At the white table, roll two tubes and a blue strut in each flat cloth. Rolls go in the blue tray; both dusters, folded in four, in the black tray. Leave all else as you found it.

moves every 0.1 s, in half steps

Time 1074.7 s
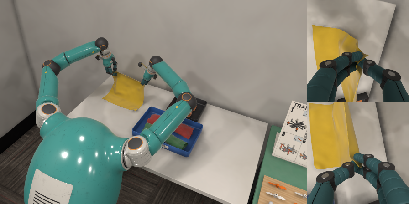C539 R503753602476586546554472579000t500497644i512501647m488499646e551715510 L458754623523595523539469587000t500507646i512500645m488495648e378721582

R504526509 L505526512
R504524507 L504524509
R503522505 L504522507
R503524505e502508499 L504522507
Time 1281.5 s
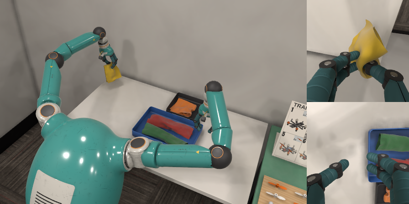C539 R575744498500600500410500544032t500475645i512524647m488524647e573712428 L454749636524596512411517542000t500511647i512496648m488496647e386707578

R486500506 B500493500
R488500507 B500493500
R488500507 B500492500
R483500508 B500491500
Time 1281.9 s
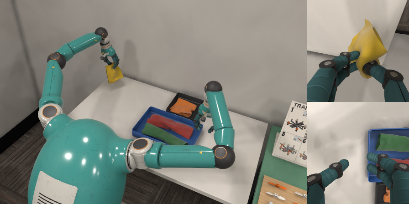C539 R575744498500600500410500544032t500475645i512524647m488524647e576712428 L456749635524596511411517542000t500511647i512496648m488496647e389707577

R483500508 B500491500
R483500508 B500490500
R481500509 B500489500
R481500509 B500489500
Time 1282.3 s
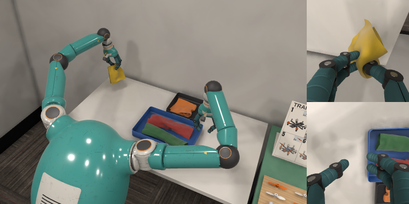C539 R574744498500600500410500544032t500475645i512524647m488524647e581712429 L460749633524596511411517542000t500511647i512496648m488496647e393707575

R481500509 B500488500
R476500512 B500488500
R476500512 B500487500
R476500512 B500487500
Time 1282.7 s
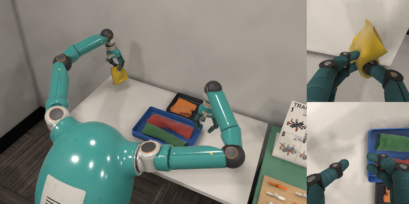C539 R574744498500600500410500544032t500475645i512524647m488524647e586712429 L465749631524596511411517542000t500511647i512496648m488496647e398707573

R476500512 B500486500
R473500513 B500485500
R473500513 B500485500
R473500513 B500485501
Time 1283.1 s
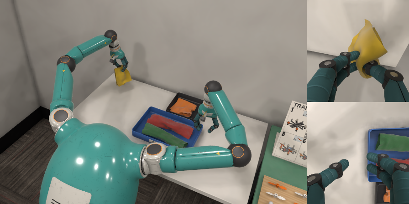C539 R575744498500600499410500544032t500475645i512524647m488524647e593712431 L470749628524596511411517542000t500511647i512496648m488496647e403707570

R473500513 B500485501
R471500513e499490516 B500484500
R471500515e501492519 B500484500
R471500515 B500483500
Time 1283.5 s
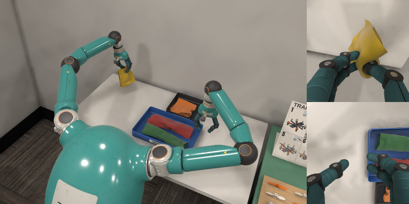C539 R575744498500600500410500544032t500475645i512524647m488524647e599710432 L476749626524596512411517542000t500511647i512496648m488496647e409707567

R469502514 B500483500
R469500514 B500483500
R469500514 B500483500
R468500516 B500483500
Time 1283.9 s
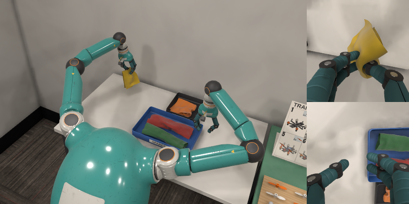C539 R575744498500600499410500544032t500475645i512524647m488524647e606710435 L482749622524596512411517542000t500511647i512496648m488496647e416707564

R469500514 B500482500
R468500516 B500482500
R469500514 B500482500
R466500515 B500482500
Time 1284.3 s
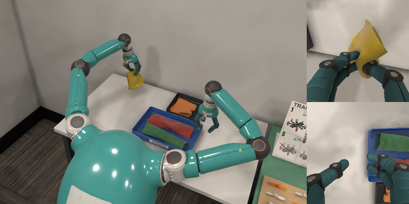C539 R575744498500600499410500544032t500475645i512524647m488524647e613710439 L490749619524596512411517542000t500511647i512496648m488496647e423707560

R466500515 B500483500
R468500516 B500483500
R468500516 B500482500
R469500514 B500482500
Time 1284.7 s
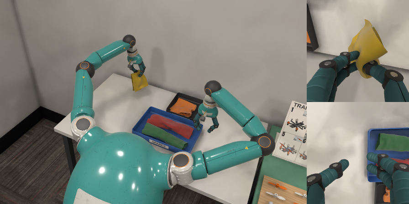C539 R575744498500600499410500544032t500475645i512524647m488524647e619709443 L497749615524596512411517542000t500511647i512496648m488496647e430707557

R469500514 B500482500
R468500516 B500483500
R468500516 B500483500
R469500514e490490526 B500483500
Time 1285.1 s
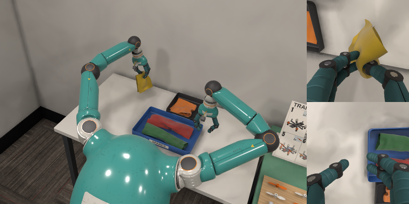C539 R575744498500600499410500544032t500475645i512524647m488524647e624708447 L503749612524596512411517542000t500511647i512496648m488496647e436707554

R469500514 B500483501
R471500513 B500484501
R471500515 B500484500
R471500515 B500484500
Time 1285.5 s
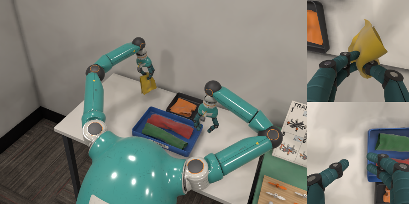C539 R575744498500600499410500543032t500475645i512524647m488524647e628707450 L510749609524596512411517542000t500511647i512496648m488496647e443707551

R473500513 B500484500
R474500511 B500485500
R474500511 B500486500
R473500513 B500486500
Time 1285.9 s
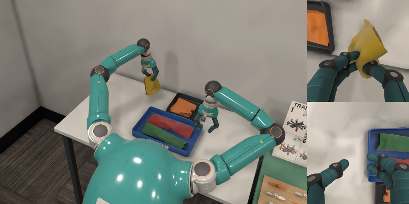C539 R575744498500600499410500543032t500475645i512524647m488524647e631706454 L516749606524596512411517542000t500511647i512496648m488496647e448707548

R476500512 B500486500
R476500510 B500487500
R476500510 B500487500
R476500512 B500488500
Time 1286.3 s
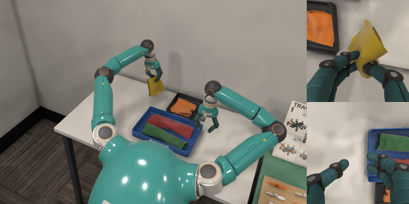C539 R575744498500600499410500543032t500475645i512524647m488524647e633705456 L521749604524596512411517542000t500511647i512496648m488496647e454707545

R480500511 B500488500
R481500509 B500489500
R481500507502500501500e487488511 B500490500
R483500508e489490509 B500490500
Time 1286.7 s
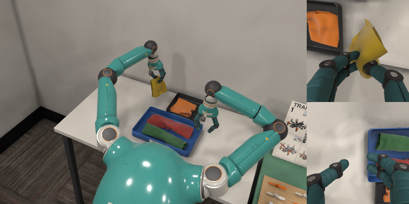C539 R575744498500600500410500543032t500475645i512524647m488524647e635704458 L525749602524596512411517542000t500511647i512496648m488496647e458707543

R483500508 B500491500
R485500508 B500491500
R486500506 B500492500
R486500506 B500493500
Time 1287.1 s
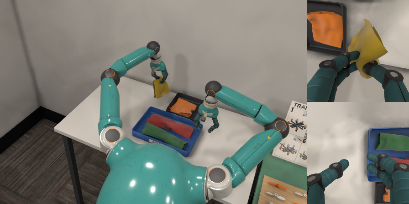C539 R575744498500600500410500544032t500475645i512524647m488524647e636704459 L528749600524596512411517542000t500511647i512496648m488496647e461707542

R488500505 B500494500
R490500506 B500494500
R491500504 B500495500
R493500502 B500496500
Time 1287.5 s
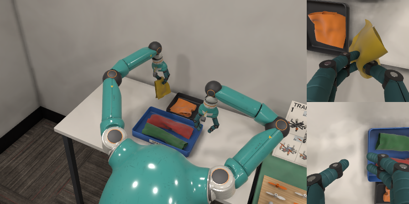C539 R575744498500600500410500543032t500475645i512524647m488524647e637703460 L530749599524596512411517542000t500511647i512496648m488496647e464707541

R493500504 B500497500
B500497500
R498500501
R498500499
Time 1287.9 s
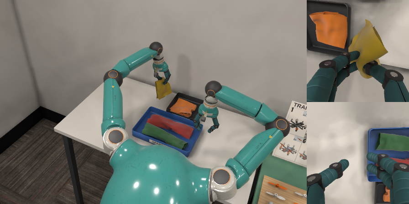C539 R575744498500600500410500543032t500475645i512524647m488524647e637703460 L532749598524596512411517542000t500511647i512496648m488496647e465707540

hold
R498500501
hold
hold
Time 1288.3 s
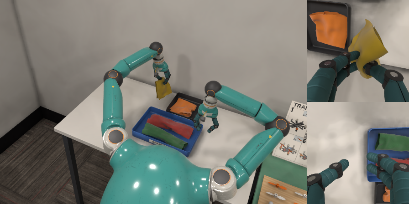C539 R575744498500600500410500543032t500475645i512524647m488524647e637703460 L532749598524596512411517542000t500511647i512496648m488496647e465707540

hold
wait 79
L500506500501500502500
L502514501503500505500
L504518499502500507500
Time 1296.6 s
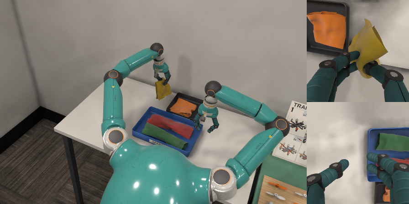C539 R575744498500600500410500543032t500475645i512524647m488524647e637703460 L532751599522597513410515542000t500511647i512496648m488496647e465707540

L505518497502500507500
L505518497502500507500
L505518497504500507500
L507518498504500507500
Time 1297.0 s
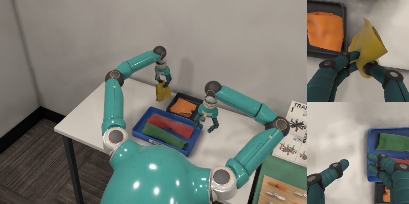C539 R575744498500600500410500543032t500475645i512524647m488524647e637703460 L533755598517597515410509542000t500511647i512496648m488496647e466707541

L509516496504500507500
L512514495504500509500
L514510494504500509500
L519510491504500507500
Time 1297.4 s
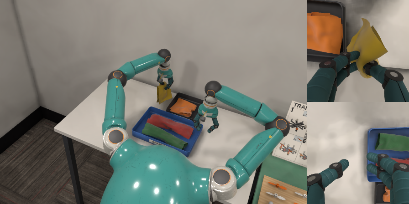C539 R575744498500600500410500543032t500475645i512524647m488524647e637703460 L535757597511598518410502542000t500511647i512496648m488496647e469707541

L522510490504500507500
L524508488504500509500
L527506487504500509500
L529508487504500507500
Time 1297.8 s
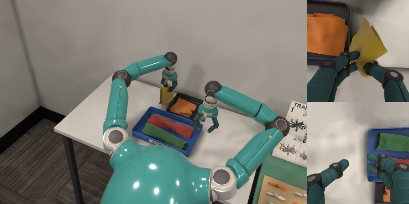C539 R575744498500600500410500543032t500475645i512524647m488524647e637703460 L541759594505598521410496543000t500511647i512496648m488496647e475707541

L527508487504500507500
L527508487504500509500
L527506487504500509500
L527506487504500507500
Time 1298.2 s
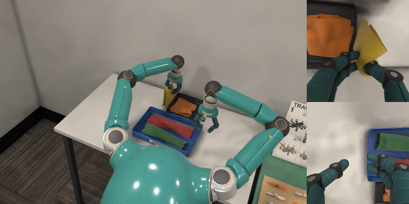C539 R575744498500600500410500543032t500475645i512524647m488524647e637703460 L546761592499597523410489542000t500511647i512496648m488496647e481707540

L526506489504500507500
L524508488504500509500
L524508488504500509500
L522508488506500510500
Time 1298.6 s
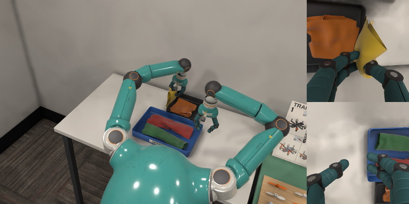C539 R575744498500600500410500543032t500475645i512524647m488524647e637703460 L551762589493596526411482542000t500511647i512496648m488496647e488707539

L522510490506500510500
L522514490506500510500
L519516491506500510500
L517518492506500510500
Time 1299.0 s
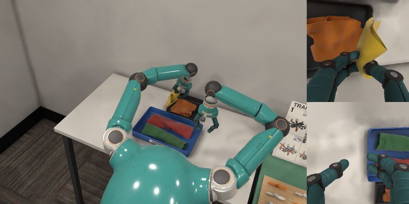C539 R575744498500600500410500543032t500475645i512524647m488524647e637703460 L555765587486594530413473541000t500511647i512496648m488496647e495708538

L517518492504500509500
L517518492504500509500
L515516492504500509500
L514516494504500507500
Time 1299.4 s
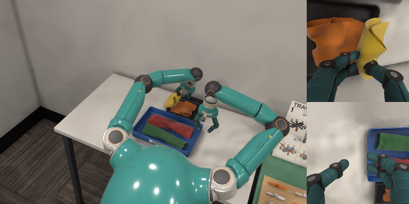C539 R575744498500600500410500543032t500475645i512524647m488524647e637703460 L559769585479592533415466540000t500511647i512496648m488496647e501710536

L512516493504500507500
L510516494504500507500
L510514494502500507500
L509512496503500505500
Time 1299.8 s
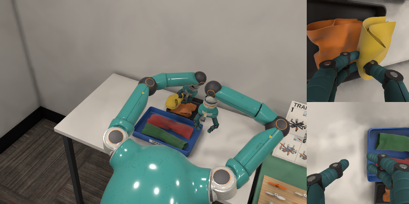C539 R575744498500600500410500543032t500475645i512524647m488524647e637703460 L561772584475590535417461539000t500511647i512496648m488496647e506712535

L507510498503500505500
L505506497
hold
hold
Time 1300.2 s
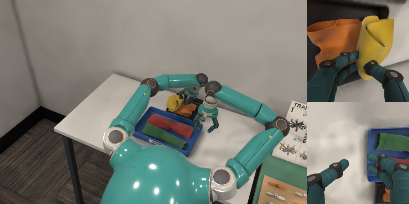C539 R575744498500600500410500543032t500475645i512524647m488524647e637703460 L561773584473589536417459539000t500511647i512496648m488496647e508713534

hold
hold
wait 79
L502502499501500502500
L507504498
